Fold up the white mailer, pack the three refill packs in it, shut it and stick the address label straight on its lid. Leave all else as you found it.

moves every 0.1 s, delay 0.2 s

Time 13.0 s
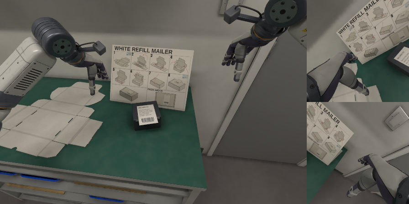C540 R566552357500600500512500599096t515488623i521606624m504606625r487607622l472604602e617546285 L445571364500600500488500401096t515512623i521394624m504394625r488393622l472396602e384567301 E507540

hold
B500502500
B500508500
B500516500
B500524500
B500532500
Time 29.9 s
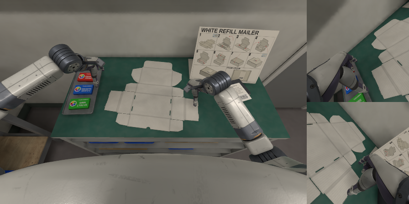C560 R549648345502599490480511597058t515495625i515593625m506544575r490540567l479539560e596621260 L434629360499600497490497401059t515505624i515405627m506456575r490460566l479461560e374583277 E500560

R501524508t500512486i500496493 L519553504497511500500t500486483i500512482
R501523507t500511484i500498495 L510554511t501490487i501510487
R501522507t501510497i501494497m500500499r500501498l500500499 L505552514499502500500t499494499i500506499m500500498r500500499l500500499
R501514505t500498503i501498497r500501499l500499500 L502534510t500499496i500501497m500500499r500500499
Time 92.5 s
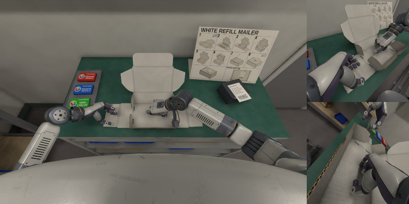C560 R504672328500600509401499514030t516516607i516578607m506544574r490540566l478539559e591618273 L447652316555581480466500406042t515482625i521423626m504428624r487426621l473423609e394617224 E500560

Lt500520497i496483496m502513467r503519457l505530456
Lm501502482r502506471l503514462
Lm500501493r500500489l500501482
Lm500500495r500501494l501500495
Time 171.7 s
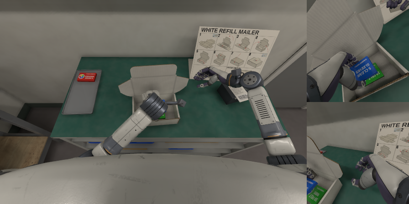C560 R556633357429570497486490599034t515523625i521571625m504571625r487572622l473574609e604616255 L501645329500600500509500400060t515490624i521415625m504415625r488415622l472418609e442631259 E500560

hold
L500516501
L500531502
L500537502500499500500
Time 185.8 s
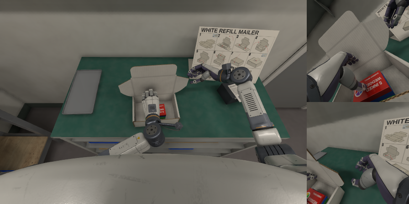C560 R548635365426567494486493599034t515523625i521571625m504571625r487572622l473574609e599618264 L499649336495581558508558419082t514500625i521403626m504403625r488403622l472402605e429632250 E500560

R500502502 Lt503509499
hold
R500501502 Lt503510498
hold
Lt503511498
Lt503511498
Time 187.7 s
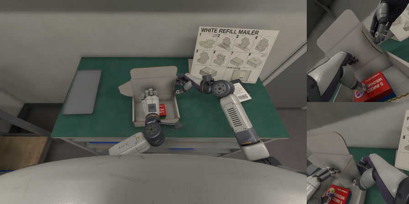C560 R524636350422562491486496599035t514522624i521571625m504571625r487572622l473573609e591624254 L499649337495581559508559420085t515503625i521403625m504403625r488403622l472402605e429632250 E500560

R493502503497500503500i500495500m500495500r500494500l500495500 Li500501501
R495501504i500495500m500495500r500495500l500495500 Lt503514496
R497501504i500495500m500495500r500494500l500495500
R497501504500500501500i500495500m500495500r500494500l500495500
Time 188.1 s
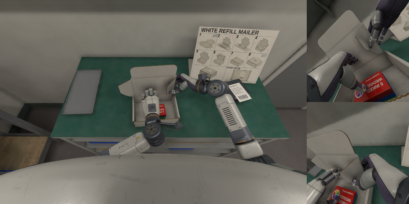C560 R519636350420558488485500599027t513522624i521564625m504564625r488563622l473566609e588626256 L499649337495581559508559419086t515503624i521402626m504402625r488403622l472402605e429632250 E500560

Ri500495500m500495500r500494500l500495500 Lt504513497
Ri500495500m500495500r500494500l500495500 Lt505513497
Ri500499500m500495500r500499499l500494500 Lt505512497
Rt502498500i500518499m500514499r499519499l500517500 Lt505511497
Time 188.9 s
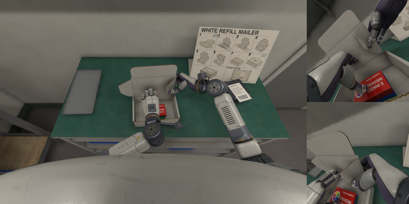C560 R519636351419557488485500599043t514518624i521578625m504573625r487576622l473575610e588626256 L499649337495581559508559419085t516503624i521403625m504402625r488403622l472402605e429632250 E500560

Rt503501500m500500501 Lt506513496
R504501501
R506500501 Lt504513496
R512500501500500498500t501502500 Lt500511497
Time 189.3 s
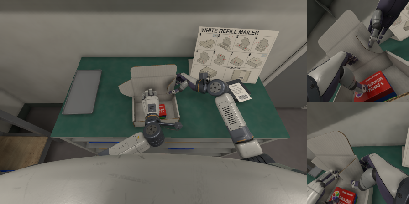C560 R520636351419557488485500599044t515517625i521575625m504576625r488576622l472578609e588625256 L499649337495581559508559419086t516503623i521402625m504402625r488403622l472402605e429632250 E500560

R517499502500500497500t501503500 Lt501512497
R522499502500500496500
R523499502501500496500t500503500 Lt502512497
R518499501501500497500 Lt501512497
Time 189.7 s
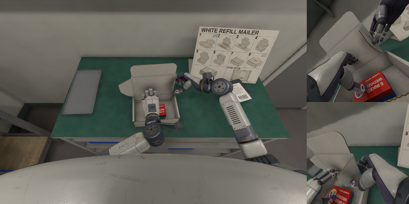C560 R525636351421560488485500599043t516518625i521575625m504576625r488576622l472578609e590624256 L499649337495581559508559420086t515503623i521402625m504402625r488403622l472402605e429632250 E500560

R509500501500500498500t499500500 Lt500512497
Lt502512497
Rt499499500 Lt502512497
Rt499499500 Lt498512497
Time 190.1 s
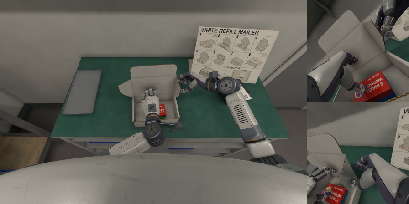C560 R531636351423563489485500599041t516519624i521575625m504576625r488576622l472578609e595622255 L499649337495581559508559420086t514503623i521402625m504402625r488403622l472402605e429632250 E500560

R498500500t499505500i500496500m500495500r500494500l500494500 Lt501512497
R488500497502500501500 Lt503512497
R478499495504501503500t500505500i500496500m500495500r500494500 Lt503512497
R474500496502501504500t501505500i500496500m500495500r500494500l500495500 Lt501512497
R476500499499500505500t501504500i500496500m500495500r500494500l500495500 Lt503512497
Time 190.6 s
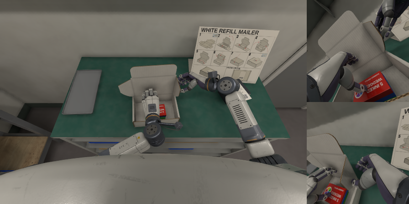C560 R528636350423562490485498599034t514523624i521572625m504572625r488571622l472573609e592624254 L499649337495581559508559420086t514503623i521402625m504402625r488403622l472402605e429632250 E500560

R483501502497500505500t501504500i500496500m500495500r500494500l500495500 Lt498512497
R487502503496500505500t501498500i500496500m500495500r500494500l500495500 Lt503512497
R491502504497500504500i500496500m500495500r500494500l500495500 Lt503512497
R493501504499500503500i500496500m500495500r500494500l500495500 Lt503512497
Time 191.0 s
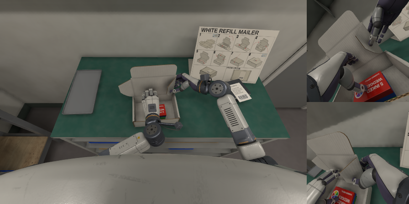C560 R520635350419558490486498599026t514526624i521568625m504567625r488565622l472568609e589625254 L499649337495581559508559420086t514503623i521402625m504402625r488403622l472402605e429632250 E500560

R496501503500500502500i500496500m500495500r500494499l500495500 Lt499512496
R497501502500500502500i500496500m500495500r500494499l500495500 Lt503512497
Ri500496500m500495500r500499500l500495500 Lt502512497
Ri500496500m500495500l500495500 Lt499512497
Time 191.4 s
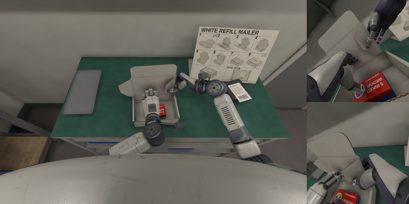C560 R518635351416554488486500599024t513523624i521563625m504561625r488558622l472562609e587626256 L499649337495581559508559420086t514503623i521402625m504402625r488403622l472402605e429632250 E500560

Ri500496500m500500499r500501500l500495500 Lt503512497
Ri500496500m500501499l500496500 Lt502512497
Ri500495500 Lt503512497
Rt503517497i499495498m500495499r500498499 Lt501512497
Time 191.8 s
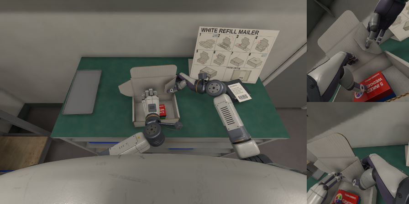C560 R517635351416553488486499599021t513522625i521558625m504558625r488557622l472555609e586626256 L499649337495581559508559420086t514503623i521402625m504402625r488403622l472402605e429632250 E500560

Rt504530491i499489495m500491497r500496499 Lt503512497
Rt506539485i499483492m501489496r500495498l501499499 Lt502512497
Rt503528488i499483492m501490495l501497499 Lt498511497i500500501
Rt503525489i499481491m501487494r501496499l501498500 Lt501512497
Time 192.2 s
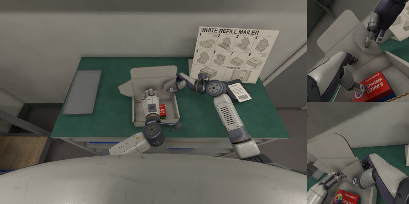C560 R517635351416553488486499599004t515536622i521555624m504555624r488555621l472554609e586626256 L499649337495581559508559420085t514503623i521403625m504403625r488403622l472402605e429632250 E500560

R501500500t501513495i499490496m500493497r500498500l500499500 Lt503512497
R503501500499500499500t501500500i501500500m499500500r500501500l500501500 Lt503512497i500499500
R504501500499500498500t501498500i502503500m500503500r500503500l500502500 Lt501512497i500498499
R505501500t500496500i501505500m500505500r500504500l500504500 Lt502512497
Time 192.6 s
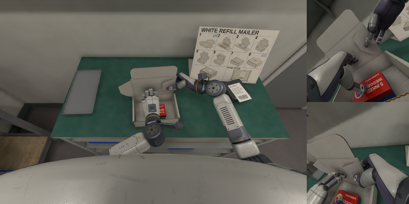C560 R517635351416553488486499599003t515536622i519554624m504554625r487554621l472553609e586626256 L499649337495581559508559420085t514503623i521404626m504403625r488403622l472402605e429632250 E500560

R506501500500500498500t499488501i501514500m500512500r500511500l500518500 Lt498511497
R505501500t499481501i501519500m500520500r500516500l501526499 Lt503512497i500498499
R505501501500500498500t500480501i500518501r500513500l500519500 Lt502512497i500499500
R507501501500500498500t500483500i500508501m501509500r500511500 Lt503512497i500501500
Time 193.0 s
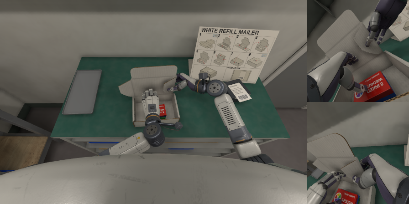C560 R519636351417554488486500599016t515530623i521561624m504560625r487559621l472559609e587626256 L499649337495581559508559420086t514503623i521403625m504402625r488403622l472402605e429632250 E500560

R512500502501500497500t501489499 Lt501512497
R518499501501500496500i500498500m500499500 Lt503512497
R522499502501500495500t501499500 Lt502512497
R524499502500500495500t500506501 Lt501512497
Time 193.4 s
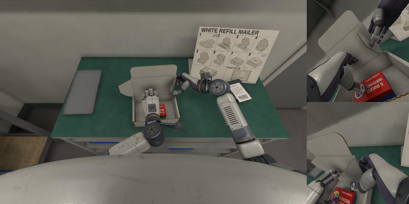C560 R523636351419558488486500599054t515507623i521576626m504576625r487575621l472578609e591624255 L499649337495581559508559419086t515503623i521403625m504402625r488403622l472402605e429632250 E500560

R518500502500500496500t500511501 Lt500512497
R509500501t500511501 Lt498511497
Lt503512497
Lt503512497
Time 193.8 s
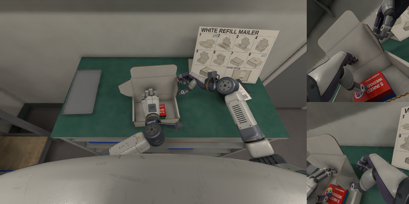C560 R531635351423562489486500599049t515511624i521575625m504575625r487576621l472578609e595622255 L499649337495581559508559420086t514504623i521403625m504402625r488403622l472402605e429632250 E500560

R500501501 Lt499511497
R502501498501500499500 L499506499t502500500i500507500m500506500r500506500l501514504
R510501483505501494500 L499498494t501489501i500513500m500512500r500512500l501523504
R517501465510501489500t499494500i500506500m500506500r500506500l500506500e516497458 L497488488500501500500t501488501i500513500m500512500r500512500
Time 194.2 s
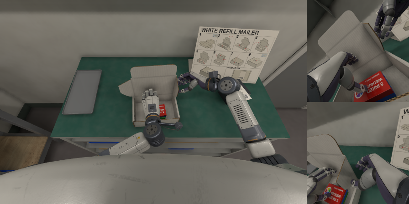C560 R531635351423563489486500599042t516518624i521575625m504575625r487576621l472578609e595622255 L499649337495581559508559419086t514504623i521403625m504403625r488403622l472402605e429632250 E500560

R515502452513502486500t499482500i500518500m500518500r500517501l500516498 L491480482498504497500t500487501i500513500m500512500r500512500l500512500
R506503449513502486500t500479500i500521500m500520501r500519501l500518497 L483480479496506494500t500487500i500512500m500512500r500512500l500504500
R497505451513502485500m500516500r500515500 L472484479494508491500t500488500i500511500m500512500r500512500
R489506457513502485500l500506498 L463489482492509488500t500490500i500505500m500506500r500505500e441480488
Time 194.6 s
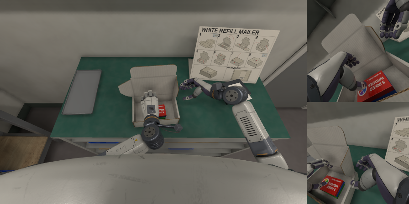C560 R537636337433575500487488598063t515508625i521586626m504586625r487587622l472589609e600620235 L497644331499582557506556418057t515491624i521420625m504417625r488417622l472425609e422631246 E500560

R480506467513503485500r500503499 L457493486491509486500t500497500i500503500m500505500r500505500e432471490
R472505475512504486500t500499500 L455496490491508486500t500497500m500503500e431463491
R464504483512505486500 L454498493490508485500i500502500m500501500e432455492
R459503491513506486500 L455498498490507485500t501486498i500508499m500503499e437448495
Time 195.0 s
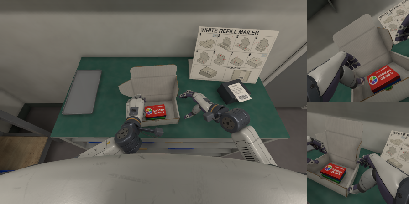C560 R532639322451585518487473595086t515497624i521597625m504598625r487597622l472597606e591622215 L483640324520587546505546411038t515480624i521428625m504427625r488427622l472426609e397621241 E500560

R458503498513507486500e432511478 L455498503489506485500t500495500i500503500m500502500e443443499
R461504504513507487500e443506486 L457497507489505485500t501487497i500507499m500505499e452442503
R465504511513508487500e450504495 L461497514489504485500t499506501i500496501m500499501e461445507
R470503517513509488500e453503502 L466496519490503486500e472452512
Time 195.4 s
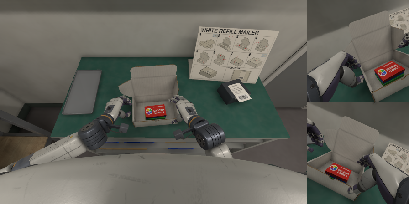C560 R517640319470588536489459590086t515496625i521597625m504598625r487598621l472597606e565627206 L466639323542586530504532405026t516472624i521433625m504430625r488428622l472426609e373598241 E500560

R474503522512509490500e458503508 L470497527490503487500
R479506524510508492500e467504513 L475498533491503487500m500499500
R484510524507506494500e480505518 L482497542493502488500
R490513522504503496500e493506521 L488497546495501490500
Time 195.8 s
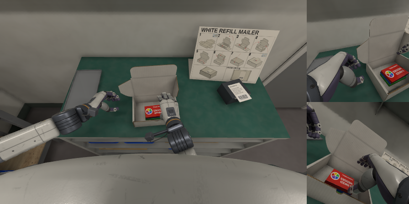C560 R506641327488584554492445583086t515496625i521597625m504598625r487598621l472597606e548628208 L453637331559579516504517402033t515477624i521430626m504429626r488428622l472426609e364582248 E500560

R496514517e503506519 L493497545496501492500e505493535
R500513512e508506516 L495498542497501493500e507495534
R501512508e510505512 L497498535497500494500e507494530
R500511504e510503509 L498498522e504495519
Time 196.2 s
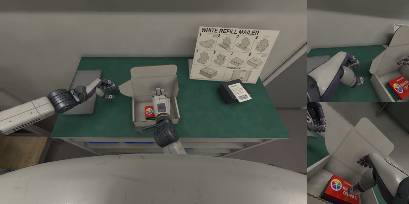C560 R502646335495581558493442581086t515496625i521597625m504598625r487598621l472597606e547630216 L448636348570571509504509400033t515477624i521429626m504429625r488428622l472426609e366578261 E500560

R500510501e508502505 Le502498507
Re504501502 L500501500500500499500
hold
Rt501495499 L499501502
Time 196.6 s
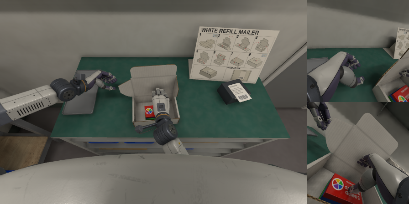C560 R502649337494581558493442581083t514499625i521597625m504598625r487598621l472597606e550631219 L448635356573568508504507400033t515477624i521429626m504429625r488428622l472426609e367576267 E500560

Rt501494499
R501507502t501493499
Rt501492499
hold
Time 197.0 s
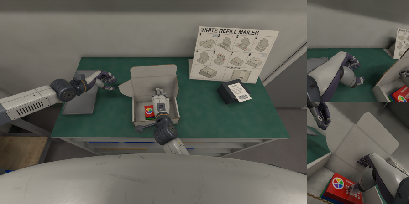C560 R502649337494582558493442581082t514500625i521597625m504598625r487598621l472597606e551631219 L448635356573568508504507400033t515477624i521429626m504429625r488428622l472426609e367576267 E500560

Rt501491498 L500501502
hold
Rt502490498 L500501502
Rt502490498
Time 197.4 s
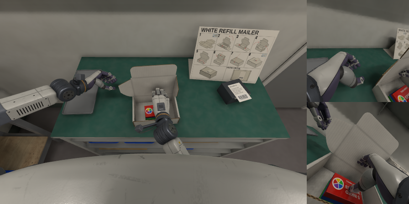C560 R502649337494582558493442581083t514500625i521597625m504598625r487598621l472597606e551632220 L448635356573568508504507400033t515477624i521429626m504429625r488428622l472426609e367576267 E500560

Rt502489498
hold
Rt502488497 L511501502
L525501503500500499500
Rt502488497 L532501497
Rt503488498 L529501489500500499500
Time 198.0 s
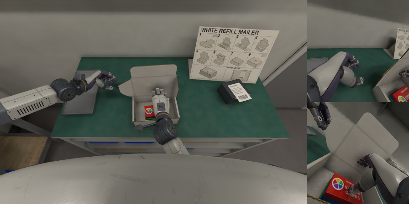C560 R502649337494581558493442581084t514498624i521597625m504598625r487598621l472597606e551632220 L451635356573568508504507400033t515477624i521429626m504429625r488428622l472426609e369580268 E500560

L525501481
Rt502488498i499501500 L524500478
Rt502487497 L526500481499500498500
L530501486498501495500
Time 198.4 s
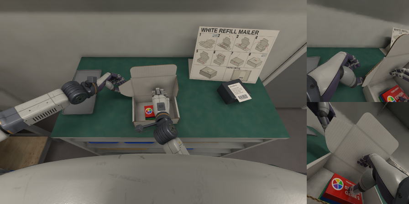C560 R502649337494581558493442581084t515498625i521596626m504597625r487598621l472597606e551632220 L462636351574567508504507400033t515477624i521429626m504429625r488428622l472426609e372591263 E500560

L533501493498501493500
Rt503486496i500502499 L532500499497501493500t503499501i500504500m500503500r500502500l500502500
Rm501500500 L525500503497500493500t503496501i500506500m500505500r500505500l500505500
Rt503486497i500503499 L518501506497500494500t503495500i500507500m500505500
